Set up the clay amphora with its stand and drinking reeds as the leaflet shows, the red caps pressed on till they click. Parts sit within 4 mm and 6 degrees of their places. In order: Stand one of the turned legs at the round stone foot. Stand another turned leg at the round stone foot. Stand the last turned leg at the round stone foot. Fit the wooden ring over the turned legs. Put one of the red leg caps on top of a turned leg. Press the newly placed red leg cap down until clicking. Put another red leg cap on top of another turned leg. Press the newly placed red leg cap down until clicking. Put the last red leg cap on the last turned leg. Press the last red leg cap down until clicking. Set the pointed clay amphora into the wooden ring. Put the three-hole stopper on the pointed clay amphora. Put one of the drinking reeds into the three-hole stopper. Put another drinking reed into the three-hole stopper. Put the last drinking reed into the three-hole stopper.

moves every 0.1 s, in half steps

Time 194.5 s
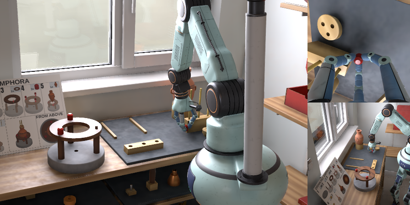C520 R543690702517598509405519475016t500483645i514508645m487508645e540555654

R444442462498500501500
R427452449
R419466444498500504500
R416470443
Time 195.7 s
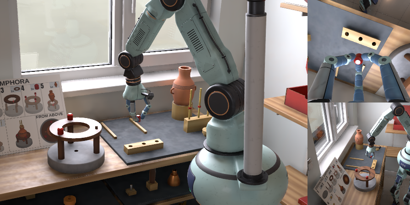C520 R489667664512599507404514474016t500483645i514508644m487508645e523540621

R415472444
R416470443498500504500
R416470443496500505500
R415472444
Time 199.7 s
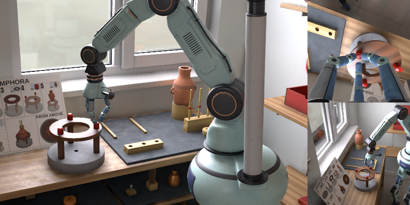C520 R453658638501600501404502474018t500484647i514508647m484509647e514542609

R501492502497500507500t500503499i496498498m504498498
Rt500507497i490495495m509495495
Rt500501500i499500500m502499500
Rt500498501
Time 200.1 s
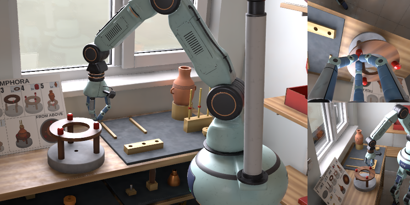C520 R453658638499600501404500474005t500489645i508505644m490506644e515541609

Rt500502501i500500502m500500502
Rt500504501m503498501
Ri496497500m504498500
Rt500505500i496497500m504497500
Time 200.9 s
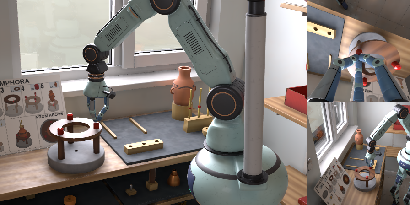C520 R453659638499600501404500474000t500493648i507504648m493504648e515542609

R499518498i494496496m506497496
R499518498t500507497i493496496m506496496
R502524499
R501528502t500509496i491495496m509495495
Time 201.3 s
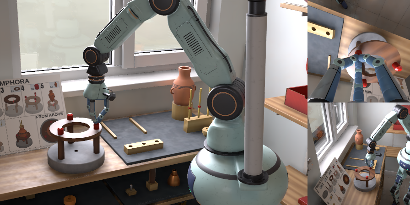C520 R453660637499600501404499474000t500493648i506503646m493503647e514542609

R501530502
hold
hold
R501492502t500507496i493497497m508497496
R507456508t500503498i497499499m504499498
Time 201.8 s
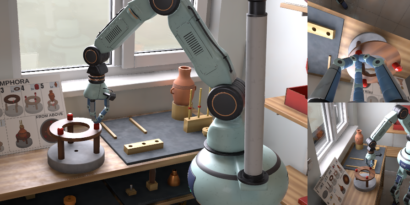C520 R454659637499600501404500474000t500494648i506504647m493504647e515542609

R521438531t500486499i511506499m489506499
R545446555t500471499i525514499m476514499
R556464573499502498500t500467500i533519500m468518500
R560480580t500473500
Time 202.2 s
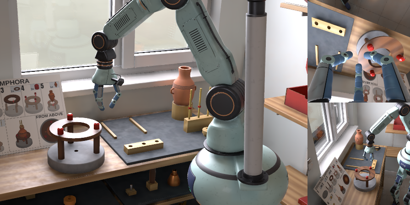C520 R460648646499600501404499474032t500474647i520512646m480512646e523537610

R563486584m486508500
R563486581
R563486581
R563486581
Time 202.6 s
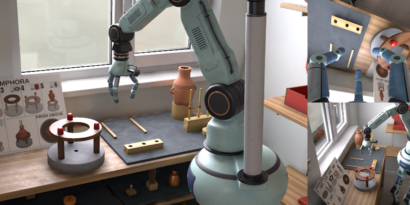C520 R474645665500600500403500474075t500454647i540523647m461522647e529536616

R563486584
R565486584499500498500
R564486583
R563488581
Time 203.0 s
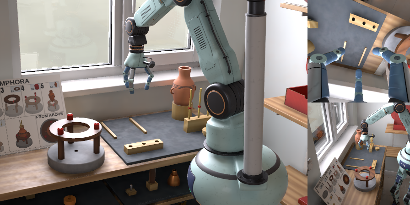C520 R490641685500600499403500474076t500454647i540523647m461522647e533537624

R563488584
R563486584
R564486583
R564486583
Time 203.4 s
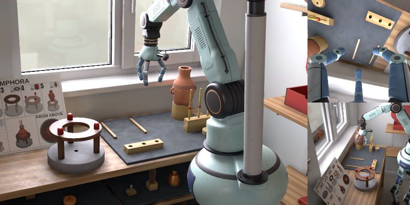C520 R504638704500600499403500474076t500454647i540523647m461522647e537540633

R564486583
R563488581
R564488583
R563486584
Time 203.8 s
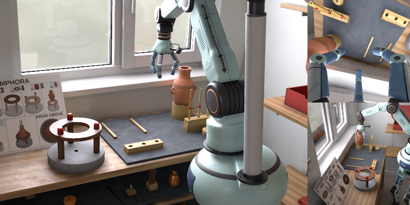C520 R516635720500600499403500474076t500454647i540523647m461523647e542545644

R563486584
R564488583
R563488581
R561488582
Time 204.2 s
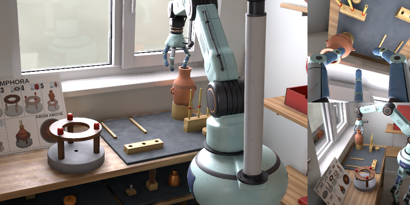C520 R532632741501600499403500474076t500454647i540523647m461523647e547555657

R559488579
R553492568
R532506541
R512518516
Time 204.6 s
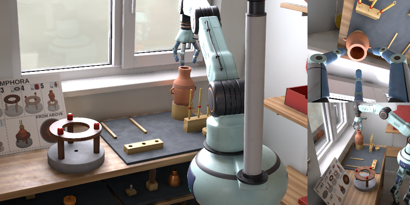C520 R543630754501600499403501474076t500454647i540523647m461523647e553570669

R499514503
R498506501499500498500
hold
hold
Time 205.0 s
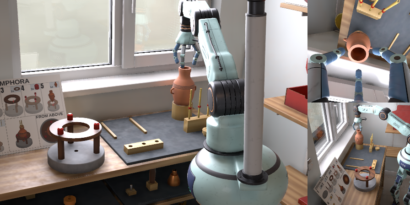C520 R543633755501600499403501474076t500454647i540523647m461523647e553571670

hold
hold
R503516498504500502500
R506532499505498504500
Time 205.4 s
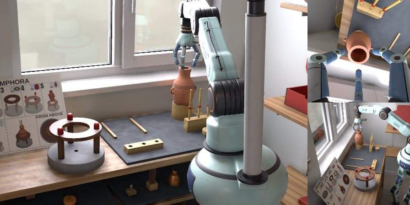C520 R544635755500600500403500474076t500454647i540523647m461523647e553570669

R505542497
R502546499
R500540500502500499500
R500524500
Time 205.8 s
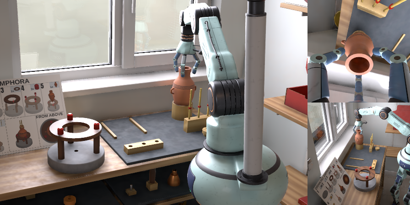C520 R544644755500600501404500473076t500454647i540523647m461523647e553569669

R500510500
R500504500
hold
Rt500506500i495497500m505497500
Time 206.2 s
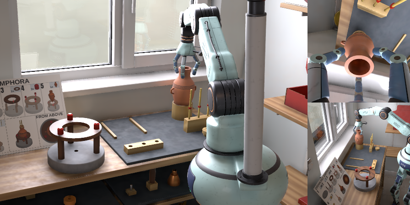C520 R544645755500600502404501473076t500454647i540523647m461522647e553569669

Rt500512500i490494500m510494500
Rt500512500i490494500m510494500
Rt500513500i490494500m511494500
Rt500506500i496497500m505498500
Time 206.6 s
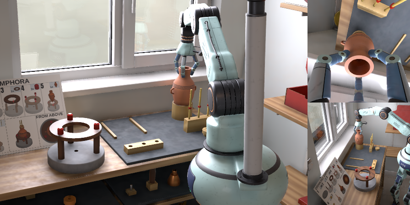C520 R544645755500600502404501473050t500468647i530517647m471516647e553569669

Rt500502500i499499500m501499500
Rt500510496i487492495m512493495
Rt500520491i475486488m524486488
Rt500526488i468482483m532482483
Rt500526488i468481482m532481482
Ri467481482
Rm532481482
hold
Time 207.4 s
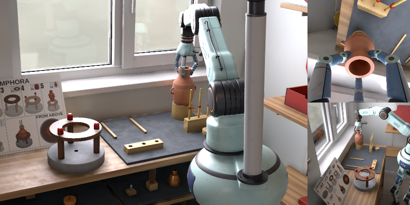C520 R544645755500600502404501473046t500471646i528517646m473516646e553569669

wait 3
R500496500
hold
hold
R500474500
R500450500m533482482
R498428497
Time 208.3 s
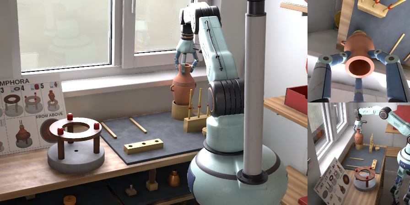C520 R544640755500600502404501473046t500471646i528517646m473516646e553568668

R493416492
R479410477
R462414460
R446434442498502501500
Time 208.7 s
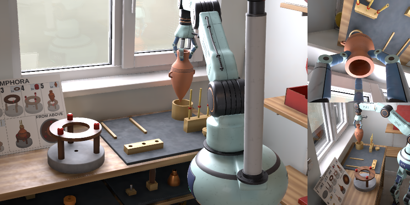C520 R540622750500600502404501473046t500471646i528517646m473516646e551561663

R434456430
R429476426
R426484424
R426488424
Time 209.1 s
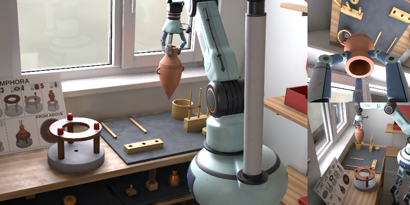C520 R524616734500600502403500474046t500471646i528517646m473516646e545548649

R427486423
R427486423
R427486423498502501500
R428486424
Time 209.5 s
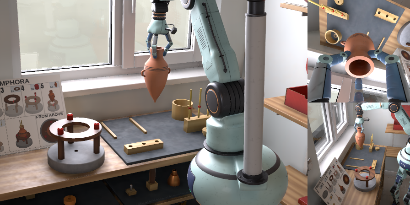C520 R508614717500600502403500475046t500471646i528517646m473516646e540541636

R428486424
R426486424
R426488424m533482481
R428488424
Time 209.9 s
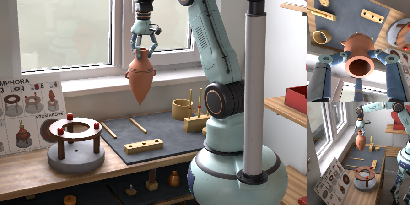C520 R491612700499600502403500475046t500471646i528517646m473516646e536536626

R428486424498502501500
R426486424
R427488425
R427488423
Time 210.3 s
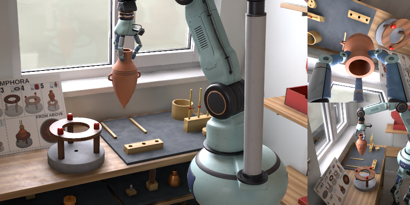C520 R475610683499600501403500476046t500471646i528517646m473516646e533535618

R426486421
R427486423
R426488424498502501500
R427490425
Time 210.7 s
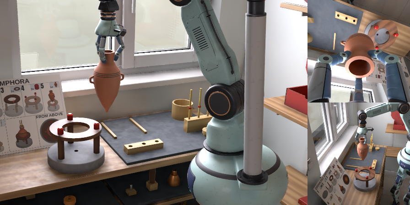C520 R459607665499600501403500477046t500471646i528517646m473516646e528535613

R426488424
R427488423
R428488424
R431492429i466482481m534483481
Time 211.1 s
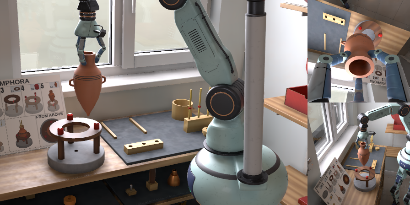C520 R443605648499600501403499477046t500471646i528517646m473516646e520538609

R439500439
R466514462500502500500
R489522486
R499516498498500501500
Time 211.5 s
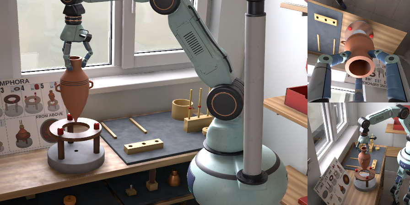C520 R434608639500600501402500478046t500471646i528517646m473516646e515541607

hold
hold
R502498499
hold
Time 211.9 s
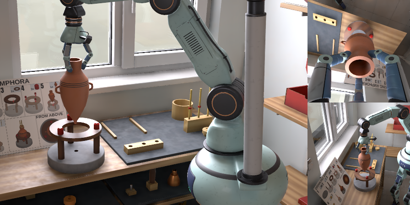C520 R434609639499600500403499478046t500471646i528517646m473516646e515541607

hold
hold
hold
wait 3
R503516501
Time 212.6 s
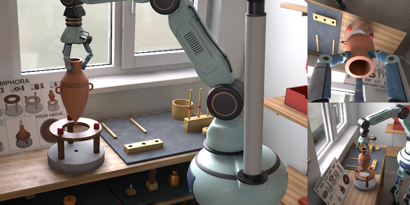C520 R434610639499600500403499478046t500471646i528517646m473516646e515541607

R504536502501500502500
R504546502
R503548501
R502558499
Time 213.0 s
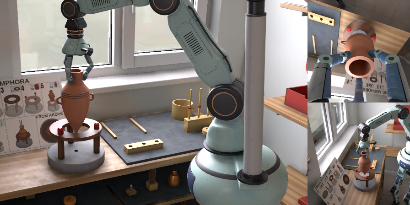C520 R434621640498600501403499478046t500471646i528517646m473516646e514542607

R500562500
R500562500
R500552500
R502538499
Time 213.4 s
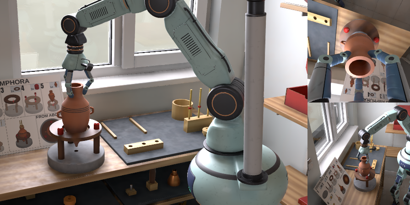C520 R434635640499600501403499478046t500471646i528517646m473516646e511544609

R502524499
R502518499
R500520500
R500518500
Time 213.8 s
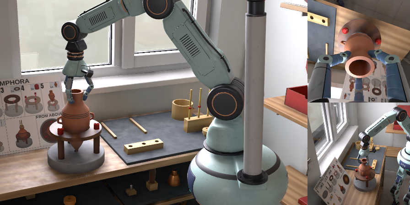C520 R434640640498600501403499478046t500471646i528517646m473516646e510545609

R500514500
R502506499
Rt500524489i466483481
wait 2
R500498500
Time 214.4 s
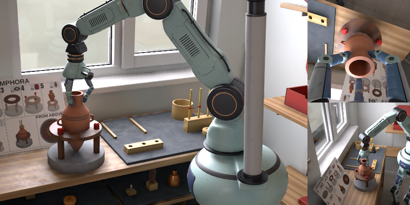C520 R434641639498600501403499478046t500471646i528517646m473516646e509546609

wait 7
R500500500t500517494i474487489m525487489
Rt500505499i492496498m508496498
Rt500499500i501501500m499501500
Rt500497500i503502500m497502500
Rt500494500i504502500m496502500
Rt500486500i510505500m490505500
Rt500489500i508504500m492504500
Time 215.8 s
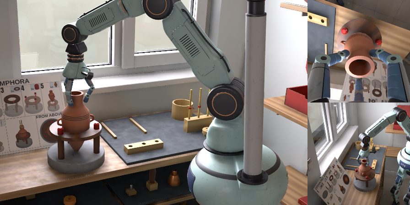C520 R434641639498600501403499478060t500463646i533520646m467519646e509546609

Ri505502500
Ri501500500m498501500
hold
hold
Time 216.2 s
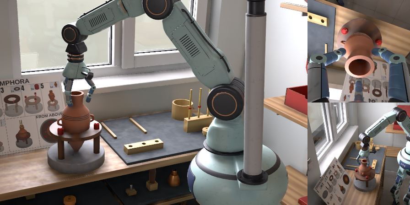C520 R434641639498600501403499478072t500456646i538522646m462522646e509546609

hold
R500478500
R501454502500498500500
R511434507
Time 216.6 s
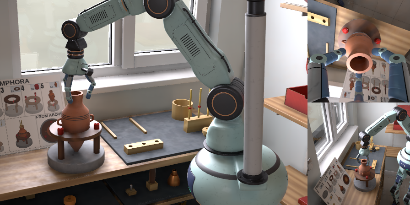C520 R434636640498600501403498477072t500456646i538522646m462522646e511544609

R526426512500496500500
R554462523500494500500
R578506537500490500500i499499500m501499500
R589528542499488498500t500504500i495497500m505497500
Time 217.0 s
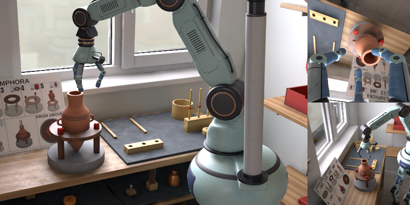C520 R446629645498600501404498472071t500456646i538522646m462522646e520538608

R590534541499488498500t500500501i500499500m501500500
R588534540502488499500t500505500i494497499m506497499
R590536541502488499500t500499500i501501500m499501500
R589534539499490498500
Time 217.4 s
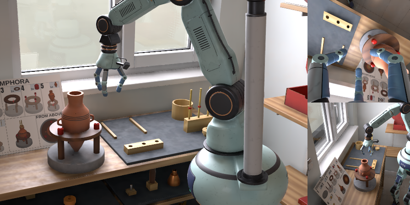C520 R465636654498600501407498463063t500460646i534520646m466520646e529534609

R590534541499490498500
R589534542502488499500
R588534540502488499500
R589534539501488497500m499500500
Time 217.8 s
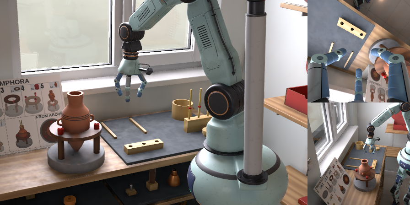C520 R485644663498600500410498455068t500457646i536521646m464521646e535532612

R589536539501490497500
R589536542502490499500
R588534540502488499500
R588534540502488499500
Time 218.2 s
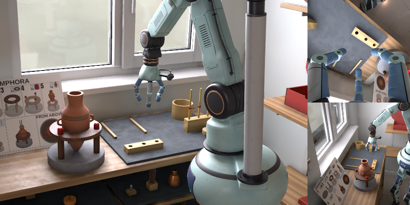C520 R502651672498600500414498449069t500457646i536521646m463521646e539532617

R589534542502488499500
R588534540499490498500
R588536540499490498500
R590538541502488499500
